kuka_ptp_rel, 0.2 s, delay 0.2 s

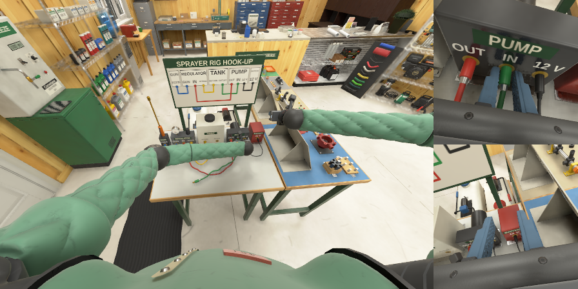R joints 87 66 -106 123 14 -55 -91, 792 -338 351, 87 0 -50, 0 -100 0, 34. L joints 56 6 -93 74 0 -72 -85, 866 -182 55, 82 6 -57, 7 -100 -1, 20. Torso joints 928. Base. Head -1 48. Camera 145 -8 835, 66 -1 -75, -2 -100 0

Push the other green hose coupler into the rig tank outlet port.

R: PTP_REL {A1 -0.04, A2 -0.02, A3 0.00, A4 0.05, A5 -0.06, A6 -0.08, A7 0.05}
L: PTP_REL {A1 0.35, A2 0.77, A3 0.25, A4 2.35, A5 0.33, A6 -1.56, A7 -0.36}
L: GRIP(33.5)
